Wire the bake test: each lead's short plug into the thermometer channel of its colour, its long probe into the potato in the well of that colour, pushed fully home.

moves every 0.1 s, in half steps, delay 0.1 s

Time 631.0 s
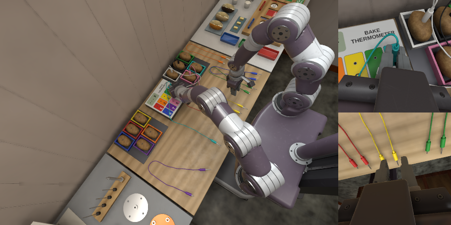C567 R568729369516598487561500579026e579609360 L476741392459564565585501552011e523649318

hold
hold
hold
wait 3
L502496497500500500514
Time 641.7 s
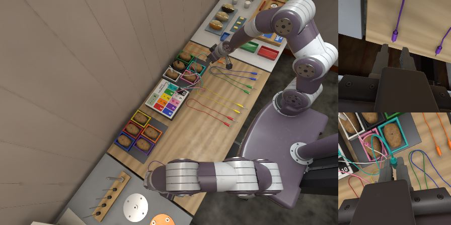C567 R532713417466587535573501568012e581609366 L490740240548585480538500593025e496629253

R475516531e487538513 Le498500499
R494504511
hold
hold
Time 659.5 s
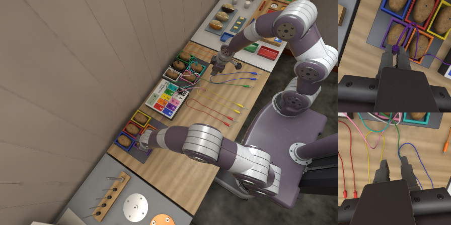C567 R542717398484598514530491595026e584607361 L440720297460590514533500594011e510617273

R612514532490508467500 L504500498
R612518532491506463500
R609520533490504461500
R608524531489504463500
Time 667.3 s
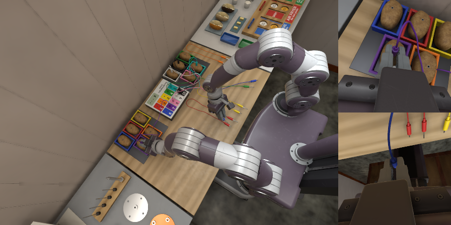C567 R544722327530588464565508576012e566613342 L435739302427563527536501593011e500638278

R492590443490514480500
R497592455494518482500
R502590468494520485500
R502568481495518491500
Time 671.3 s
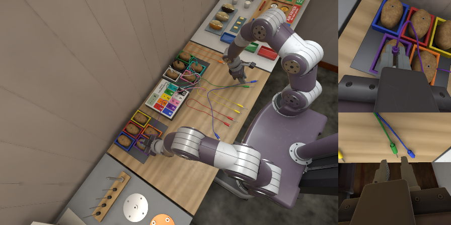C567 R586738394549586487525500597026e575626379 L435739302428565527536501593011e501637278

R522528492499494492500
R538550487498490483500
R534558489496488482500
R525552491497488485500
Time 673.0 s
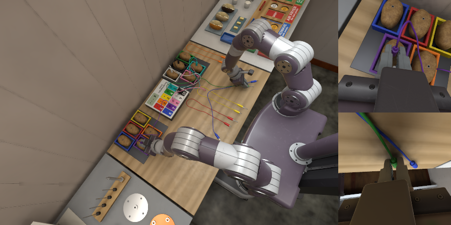C567 R592750392559580489519499598012e570640383 L435739302428565527536501593025e501636277

R460440525511524521500 L504494498
R450440532511524524500 L514478496498500493500
R443444537513524526500 L529460495495500483500
R437448542512524527500 L552448495493502474500
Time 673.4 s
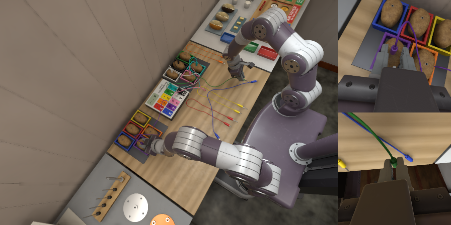C567 R582738398543590488536495593012e576627380 L437736301431568526536501593025e502634277

R433452546512522527500 L572446499489504469500
R430456547512520530500 L586452504489506466500
R428462545511520529500 L591464508489508466500
R439470539509516525500 L576476507489508471500
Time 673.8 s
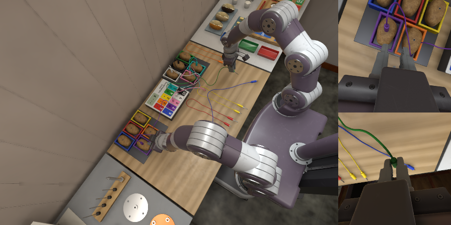C567 R567728408521597491552496585012e581619378 L453725302449583522539499592025e513618275

R452480531508512519500 L561488507489506479500
R459484526506510518500 L552492508491506483500
R455482528506508518500 L555492511492508481500
R437476542514508518500 L574494513489510476500
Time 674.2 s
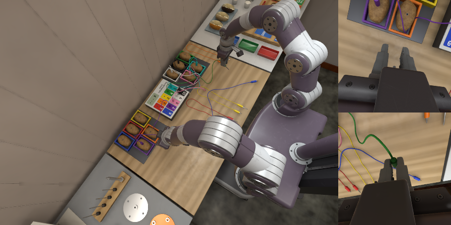C567 R556723415506600495560500580012e581618378 L466722303464592518543499590025e521611275

R417472554519508518500 L590498515485514470500
R407474559524506519500 L594500516484516469500
R406478561524506521500 L593504517482516471500
R408482562523508523500 L590506518481518472500
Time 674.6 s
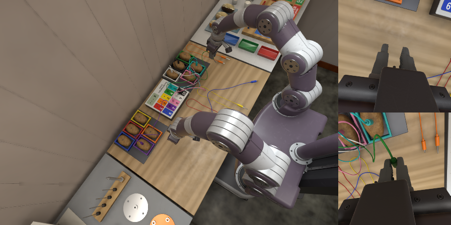C567 R538718428493599509564497577012e578620379 L485722307485598510552499585025e526608278

R408486565521510522500 L589508517481520472500
R407492567520510523500 L589512517481520472500
R408498565521510525500 L588514518481520472500
R422508561518510522500 L585516518480520474500
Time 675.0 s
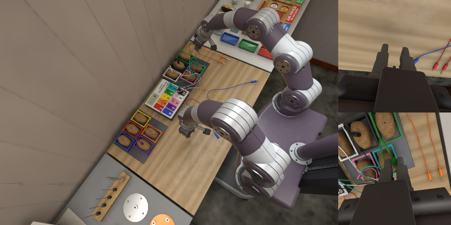C567 R517715443478594525570498571012e571628382 L504725311505600496564500577025e529609285

R442514548514508518500 L583520517479522475500
R469510526509504512500 L582522516479522475500
R491502505503502505500 L580524515479522478500
L578530514478524480500
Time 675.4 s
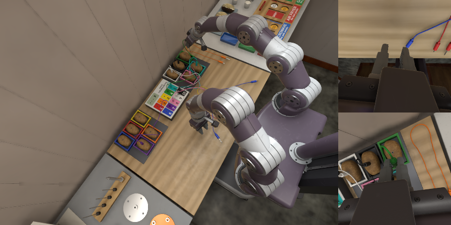C567 R506718452470589533574500568012e566637385 L521729315520595477575500566025e531614296

L573536514476522481500
L559540513480516484500
L541540509483512486500
L522526502491506493500
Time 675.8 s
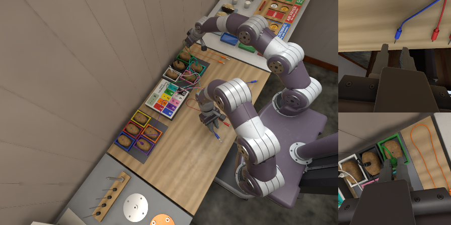C567 R506718451469589534574500567012e566637385 L535737318527587458584501555025e535625310

L507508498
hold
hold
R501498498
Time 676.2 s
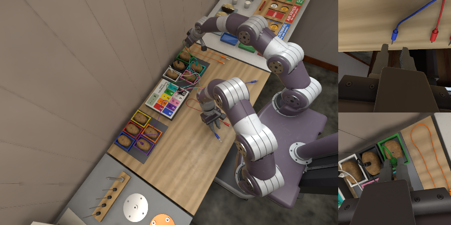C567 R506718451469589534574500567012e566637385 L537739318528585456585500553025e535629313

hold
Le492496517
L500500497
hold
Le494496518
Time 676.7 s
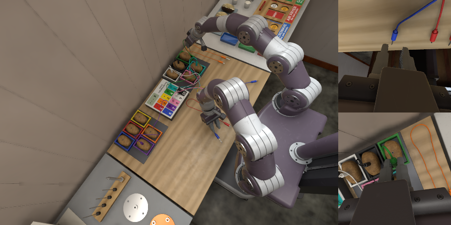C567 R506718452469589534574500567012e566637385 L537740319528585456585500553025e535629313

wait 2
R494500501506498505500
R485504506516498512500
R481512508522496517500
R481520508527494521500
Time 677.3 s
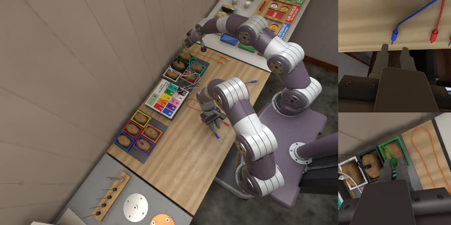C567 R505719452466586538573499568012e566637385 L537740319528585456585500553025e535630314

R483526505527496521500
R489528501527496521500
R493526499524496519500
R497520498519498515500
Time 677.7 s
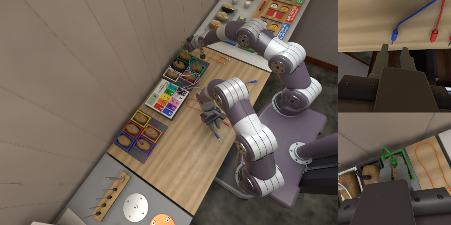C567 R501725454452571551571497571012e565641385 L537740319528585456585500553025e535630314

R501516496511500509500
R501514496505500504500
R500516497
R501520498
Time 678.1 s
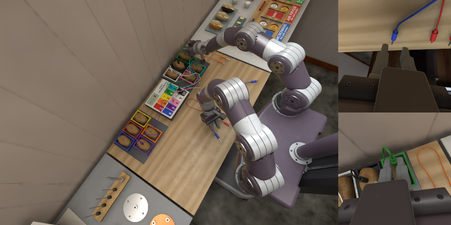C567 R500729454446562557570496571012e565645385 L537740319528585456585500553025e535630314

R502522497
R502522497
R502528497
R502530497
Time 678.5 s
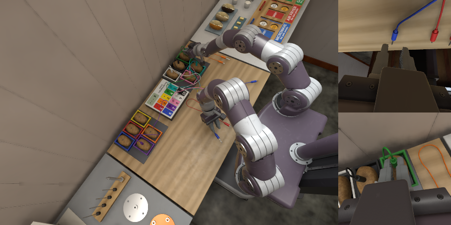C567 R500733454446562557570496571012e564648386 L537740318528585456585500553025e535630314

R504532495
R507538495
R505530494
R505524494
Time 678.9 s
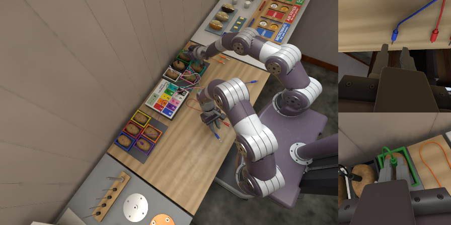C567 R500737454445560558570496571012e563652386 L537740318528585456585500553025e535630314

R504516495
R502504497
R502498497
R502498497
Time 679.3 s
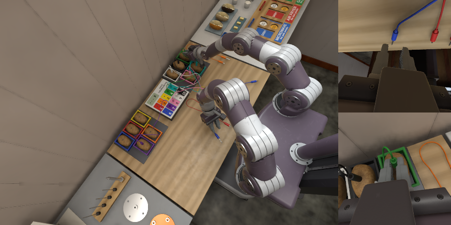C567 R500737454445561558570496571012e563652386 L537740319528585456585500553025e535630314

hold
L502498497
hold
R502498497498500499514
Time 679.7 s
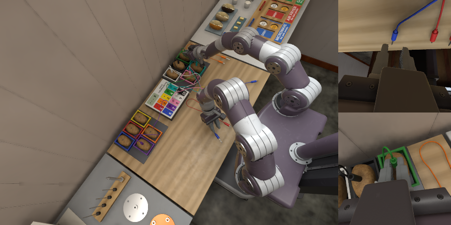C567 R500737454446562557570496571012e564651386 L537740319528585456585500553025e535630314

hold
hold
hold
hold
R506484492501498496500
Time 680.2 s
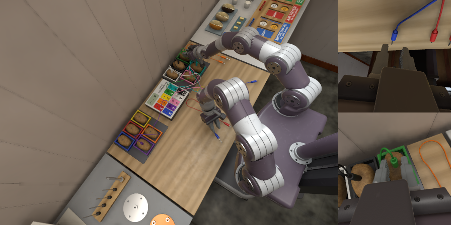C567 R500737454446563556570496571026e564651386 L537740319528585456585500553025e535630314

R516464482499494489500
R536450470495490481500
R556444458493488474500
R572448450491488470500
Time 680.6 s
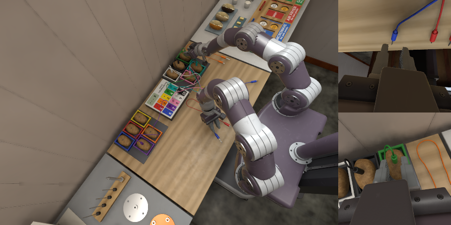C567 R504731451449568553567492574026e566642384 L537740319528585456585500553025e535630314

R583460446489488466500
R591472447486486466500
R595478445485486468500
R597486444484486469500
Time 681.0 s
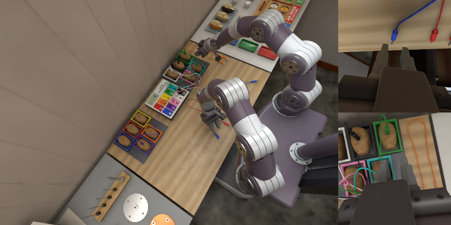C567 R522723439462582543556483581026e575625378 L537740319528585456585500553025e535630314

R599492443482486471500
R600498444481486472500
R600502444481486472500
R598506447481488472500
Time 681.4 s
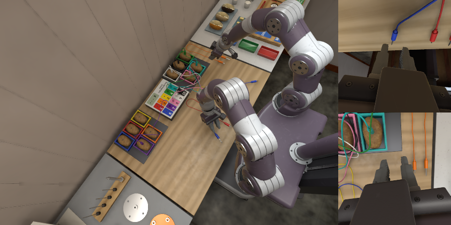C567 R543721427477593529543483588026e583616374 L537740319528585456585500553025e535630314

R594508449482488471500
R583510453486486469500
R573512459490484467500
R569512460493484467500
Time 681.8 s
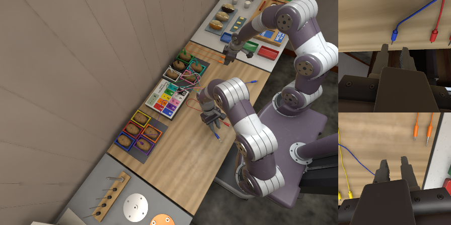C567 R563723417495598516531486594026e589612372 L537740319528585456585500553025e535630314

R568514462492482468500
R564516464492482468500
R563516466492482468500
R563518466492480468500
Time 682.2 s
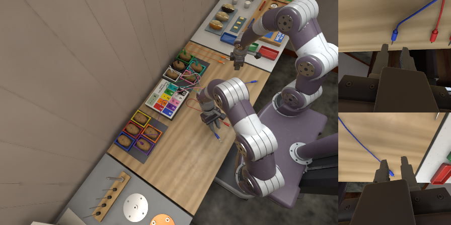C567 R577727409516598511515486598026e589613371 L537740319528585456585500553025e535630314

R560520466491480470500
R559524467491480470500
R556528468489478471500
R547532473490478474500
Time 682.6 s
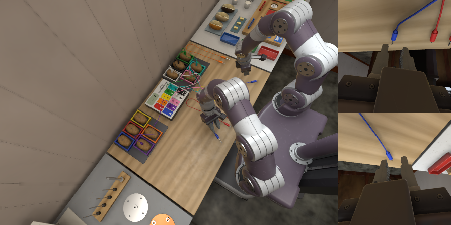C567 R591732402536593509497492600026e586616372 L537740319528585456585500553025e535630314

R533532480492482478500
R518524486496488486500
R506510492498494493500
hold
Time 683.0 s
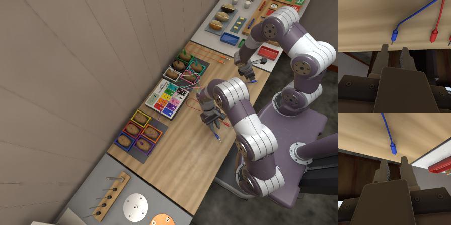C567 R598738399549586509483500599026e582623375 L537740319528585456585500553025e535630314

R501496498
hold
R513516500501502496500
R532542502503506487500
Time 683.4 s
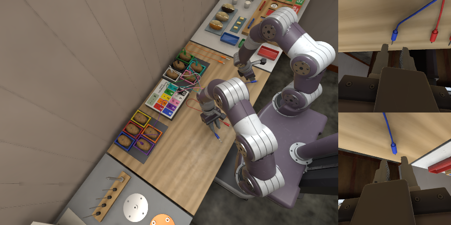C567 R598739398550586509482500598026e582624376 L537740319528585456585500553025e535630314

R536554503504504482500
R529554502504500482500
R517540498504500488500
R507522495
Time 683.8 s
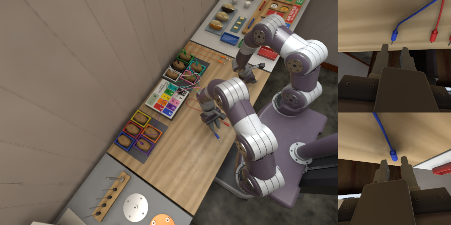C567 R605749400560580509485501599026e578637382 L537740319528585456585500553025e535630314

R501508498
hold
R501500498
R501500498500498500474
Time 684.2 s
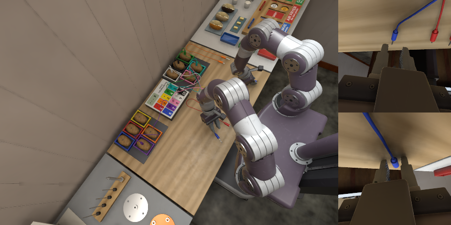C567 R605752400562578510485500599026e577640383 L537740319528585456585500553025e535630314

hold
hold
hold
R501500498
hold
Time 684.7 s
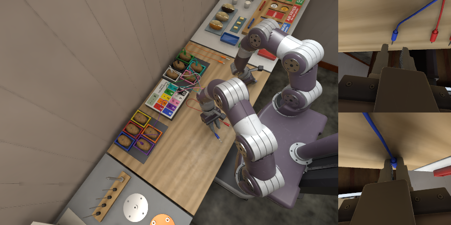C567 R605752399562578510484500599011e577640383 L537740319528585456585500553025e535630314

hold
R493482499502506507500 L484484475505494504500
R480462497503514515500 L466472450512486507500
R460442483504516524500 L455470428515476510500
R440432470506514531500 L446474419516472512500
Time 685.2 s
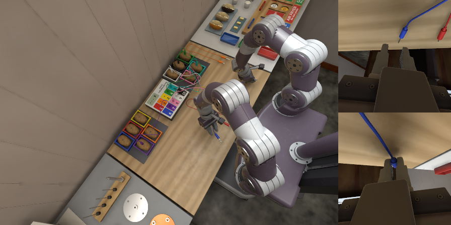C567 R602747399556583508491497600011e579635381 L532736312528589463580500559025e533624308

R423434459506510535500 L445478418516470512500
R415442453503508535500 L447480422514468514500
R410450449499508537500 L450482425510468516500
R408456445495508539500 L452486429508468516500
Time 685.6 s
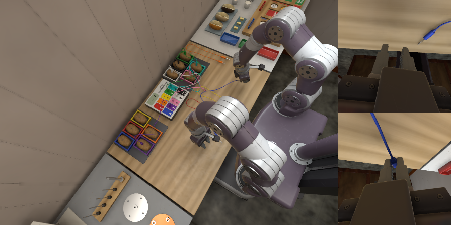C567 R585734390534594508499491600011e582618368 L520732295526595481564498577025e526614290

R406462441492506539500 L457488435506470515500
R403464442492504539500 L464488446504474514500
R403468442494500533500 L478492467503486510500
R403472442496494528500 L494498488499496504500
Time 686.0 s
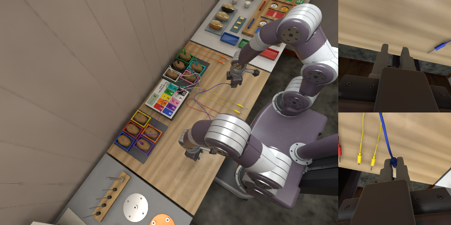C567 R564726378507600504505496600011e585608357 L511729282519598491547499588025e524609276

R403474442499488524500
R403476442503484522500
R402478440504486521500 L501498498
R400478439502488520500
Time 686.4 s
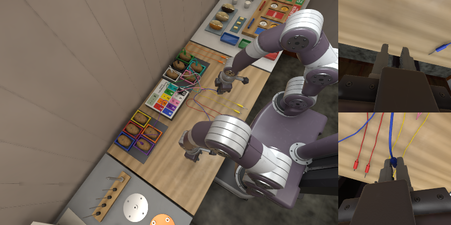C567 R543720366490599505497494600011e583605348 L511729282518598490547500588025e525609275

R401480442501492521500
R399484444500494523500
R397486447498496522500
R396488448497500520500
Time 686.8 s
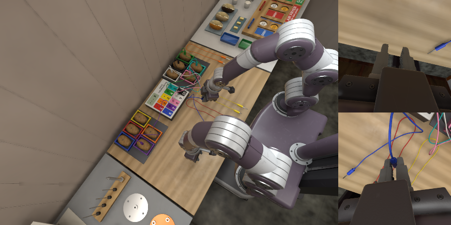C567 R520717354475597506492492599011e577606342 L511729282518598490547500588025e525609275

R395490453495504522500
R394492457493504522500
R390496465493508522500
R391500473493510522500
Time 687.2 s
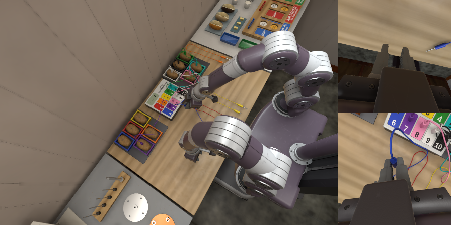C567 R497715344461592504496495600011e568611338 L511729282518598490547500588025e525609275

R401506490492514519500
R418510507494514518500
R455508508496508512500
R486500504
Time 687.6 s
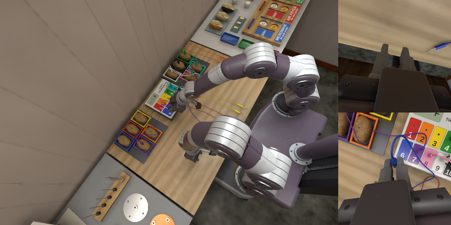C567 R477717343451587503506500600011e557620337 L511729282518598490547500588025e525609275

R502498501
hold
hold
hold
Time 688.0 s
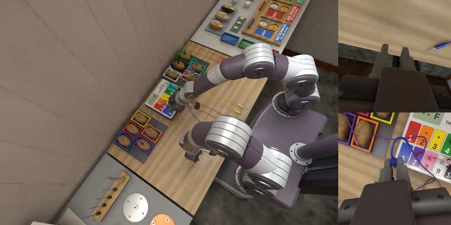C567 R476717343449586503506500600011e557621337 L511729282518598490547500588025e525609275

L502498501
L503498502
hold
hold
